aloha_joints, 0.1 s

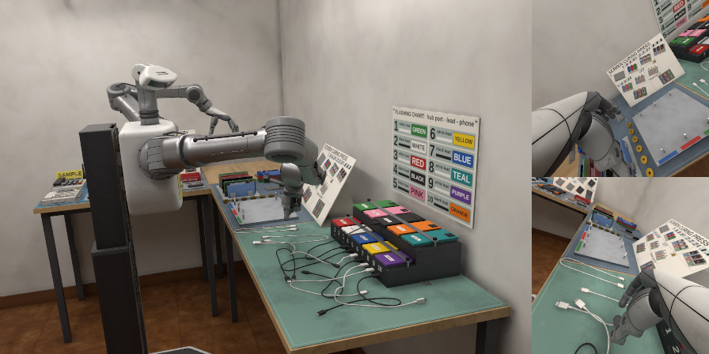R joints 88 63 -104 111 -74 27 170, 491 -90 103, -14 2 -99, 43 90 -4, 7, tips 17 35 123, 18 67 124, 7 47 80, -11 43 71. L joints 77 139 -73 129 -70 52 -170, 355 448 334, 0 0 -100, -100 0 0, 104, tips 9 10 133, 25 -112 135, 6 -113 135, -11 -113 131. Torso joints 713. Base. Camera 86 -1536 633, 22 95 -24, 97 -24 -5
[1.351, 2.421, -1.271, 2.248, -1.226, 0.904, -2.959, 1.00, 0.009, 0.010, 0.133, 0.025, -0.112, 0.135, 0.006, -0.113, 0.135, -0.011, -0.113, 0.131, 1.528, 1.091, -1.809, 1.932, -1.290, 0.466, 2.968, 0.06, 0.017, 0.035, 0.123, 0.018, 0.067, 0.124, 0.007, 0.047, 0.080, -0.011, 0.043, 0.071, 0.713, 0.000, 0.000, 0.000]

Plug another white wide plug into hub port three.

[1.351, 2.422, -1.271, 2.248, -1.225, 0.904, -2.959, 1.00, 0.009, 0.010, 0.133, 0.025, -0.112, 0.135, 0.006, -0.113, 0.135, -0.011, -0.113, 0.131, 1.811, 1.006, -2.206, 1.990, -1.177, 0.164, 3.047, 0.06, 0.017, 0.034, 0.123, 0.018, 0.067, 0.123, 0.007, 0.047, 0.081, -0.011, 0.043, 0.071, 0.712, 0.000, 0.000, 0.000]
